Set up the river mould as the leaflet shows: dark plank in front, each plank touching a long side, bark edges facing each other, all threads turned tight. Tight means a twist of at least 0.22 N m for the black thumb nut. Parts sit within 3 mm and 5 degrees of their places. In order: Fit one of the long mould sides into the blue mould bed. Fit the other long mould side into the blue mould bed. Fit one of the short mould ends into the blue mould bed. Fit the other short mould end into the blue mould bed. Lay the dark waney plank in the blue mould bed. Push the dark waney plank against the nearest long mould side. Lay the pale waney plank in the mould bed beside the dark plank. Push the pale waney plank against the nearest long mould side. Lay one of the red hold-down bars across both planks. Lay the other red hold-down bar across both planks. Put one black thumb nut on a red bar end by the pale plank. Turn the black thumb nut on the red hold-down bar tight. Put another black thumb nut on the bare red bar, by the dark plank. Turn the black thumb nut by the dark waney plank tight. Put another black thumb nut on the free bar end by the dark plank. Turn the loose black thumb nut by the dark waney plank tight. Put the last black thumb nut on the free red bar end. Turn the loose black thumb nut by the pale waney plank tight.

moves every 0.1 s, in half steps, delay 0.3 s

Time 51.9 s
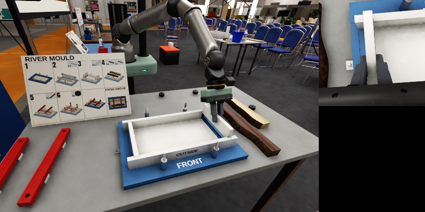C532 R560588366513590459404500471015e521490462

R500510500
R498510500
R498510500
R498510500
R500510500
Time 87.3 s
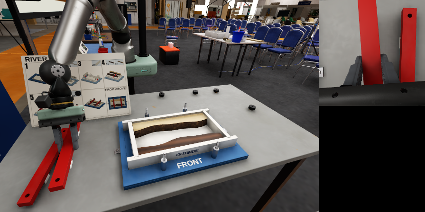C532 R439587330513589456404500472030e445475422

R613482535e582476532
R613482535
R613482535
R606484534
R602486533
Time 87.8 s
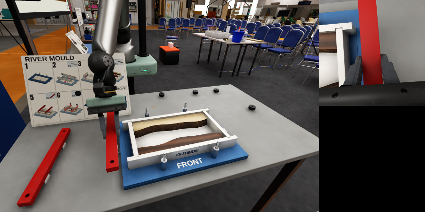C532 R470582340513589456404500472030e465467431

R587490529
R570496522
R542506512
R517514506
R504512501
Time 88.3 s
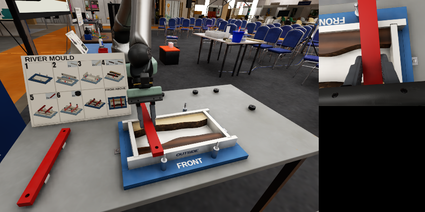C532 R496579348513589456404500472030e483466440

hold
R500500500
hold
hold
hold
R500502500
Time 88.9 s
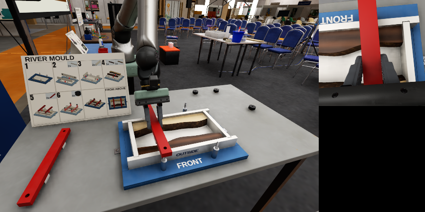C532 R498581348513589456404500472030e484467440

R500506500
R500508500
R498508500
R500510500
R500510500
R500510500
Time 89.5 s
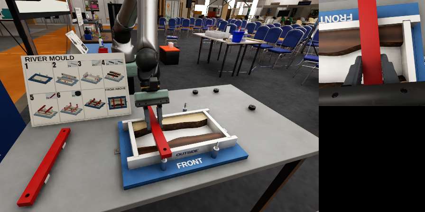C532 R498583348513589456404500472030e484468439

R500510502
R500510502
R500510500
R500510500
R500510500
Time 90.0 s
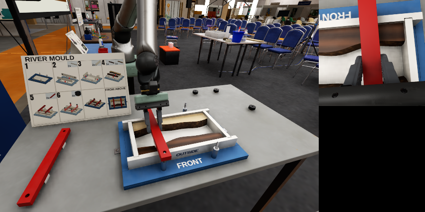C532 R498586348513589456404500472030e483469438

R500508500
R500508500
R500510500
R500510500
R500508500
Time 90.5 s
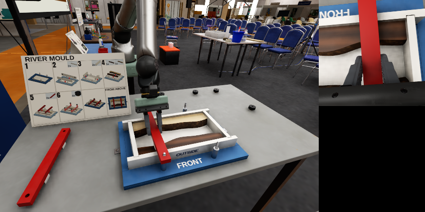C532 R498589348513589456404500472030e482471436

hold
hold
R500502500500502500517
hold
hold
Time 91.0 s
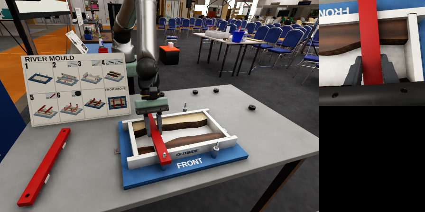C532 R498590348513589456404500472030e482472435

hold
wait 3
R500480500
R500458500
R498442500e515476534
R487438496e509474533
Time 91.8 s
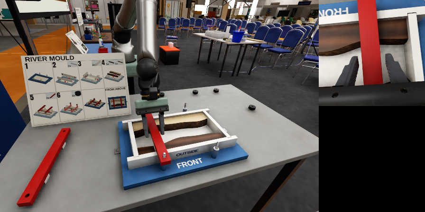C532 R498590348513589456404500473047e483471436

R460448490e486476514
R428464481502504500500e463480496
R403484474
R391494472500504502508
R386498471500506502500
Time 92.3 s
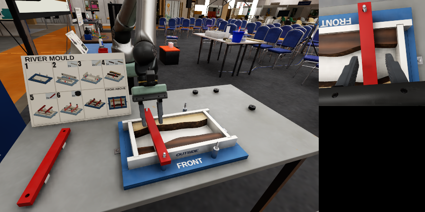C532 R492575347513589456404500473047e481464441

R386500471500506500500
R386500469500504500500
R384500469500504500500
R386500471500506500500e447516472
R386500471500506500500
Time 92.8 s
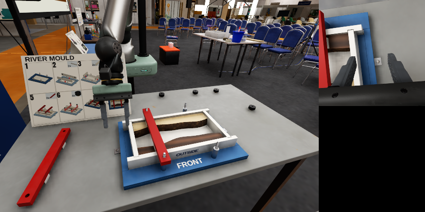C532 R462574339510589456402500478055e463464433

R388500470500506500500
R388504470
R397516473500504500500
R412530477500504500500
R443550484
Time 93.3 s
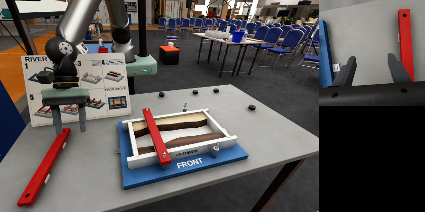C532 R430574331508589456401500483055e447470426

R473566494500502500500
R492564499e491536479
R500548498
R502526500
hold
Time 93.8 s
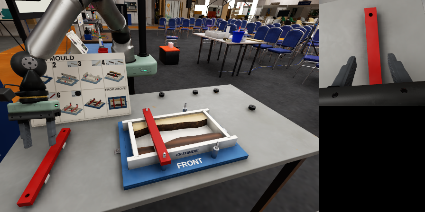C532 R414587327507590456401500485055e437481419

hold
hold
R500522500
R500544500
R498554500
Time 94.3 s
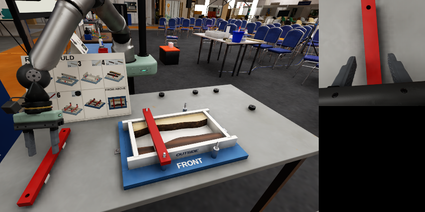C532 R414591327507589456401500485055e437482418

R500548500
R500528500
hold
hold
R500500500500500500460
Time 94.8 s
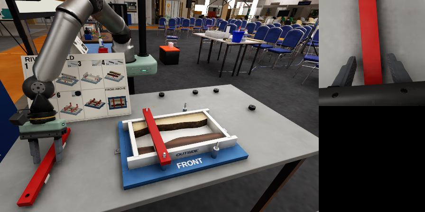C532 R414603327507590456401500485055e434489415

R500500500500500500460
R500500500500500500460
R500500500500500500490
R500500500500500500490
R500500500500500500490
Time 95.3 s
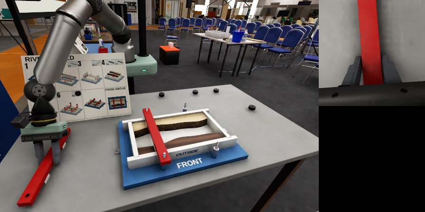C532 R414603327507589456401500485030e434489415

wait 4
R500478500
R504454501
R521428505
R545420513500498500500
R576428521
R597446526500498500500e570448534
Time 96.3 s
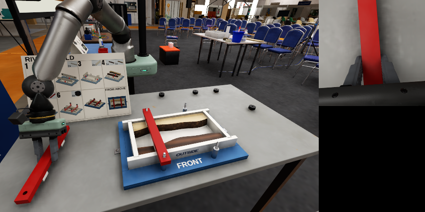C532 R414596327507589456401500485030e437483417

R609468528500496502500
R616482531502496500500
R616490533502496500500
R618494531500496500500
R618496531500496500500
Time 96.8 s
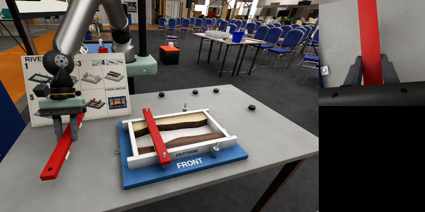C532 R438581333507589456402500483030e454470427

R616496533500496500500
R616496533500496500500e576496535
R616496531500496500500
R618496531
R616496531500496500500
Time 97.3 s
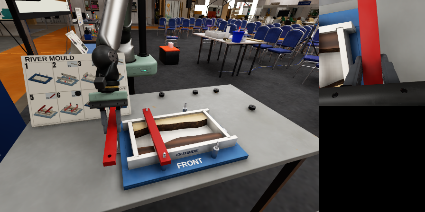C532 R471580342509589456402500479030e472466435

R616496533
R616496533500496500500
R616496531500496500500e576522547
R614496529500496500500
R612498530
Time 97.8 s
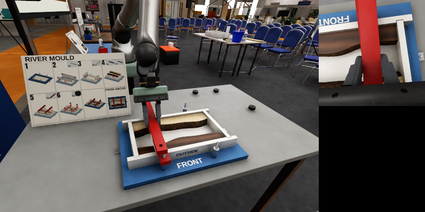C532 R503579351511590457403500476030e493468446

R604500529500498500500
R591502525500496500500
R572506519
R544512511
R519514505
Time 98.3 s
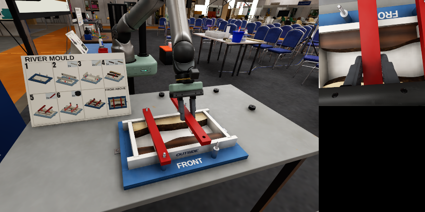C532 R533579359512590457404500473030e510476458

R504510501
R500504500
hold
hold
hold
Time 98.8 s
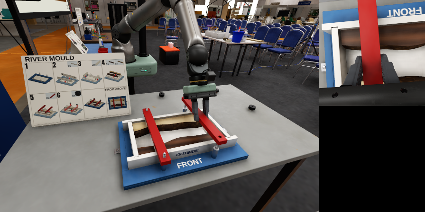C532 R541581361512590457404500472030e513480459

R500500500
R500506500
R500510500
R500510500
R500508500
R500510500
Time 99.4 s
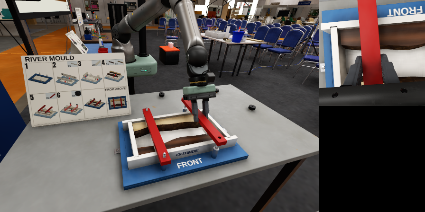C532 R541583361512590457404500472030e513480458

R500510500
R500510500
R500510500
R500510500
R500508500
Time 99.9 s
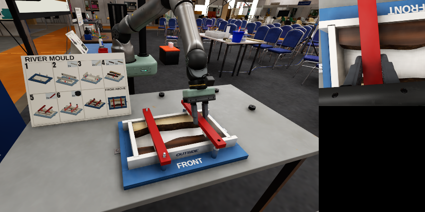C532 R541586361512590457404500472030e513482457

R500508500
R500510500e506508499
R500510500e506508499
R500510502e504508497
R498510500
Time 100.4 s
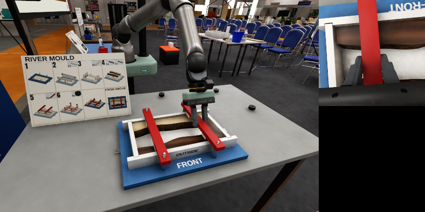C532 R541588361512590457404500473030e514483457

R498508500
hold
hold
R500504500500500500517
R500502500
hold
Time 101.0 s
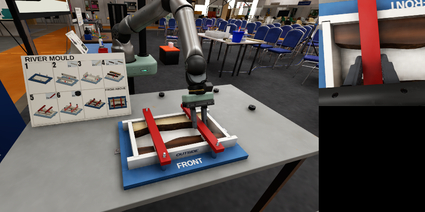C532 R541590361512590457404500472030e514484456

hold
hold
hold
hold
hold
R500478500
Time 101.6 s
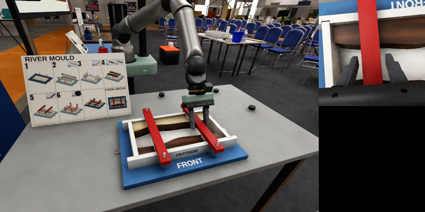C532 R541590361512590457404500472047e514484456

R500456502
R503448506502498500500
R508454513502494502500
R522468537504482501500
R534482564506468501500
R540492579507462503500
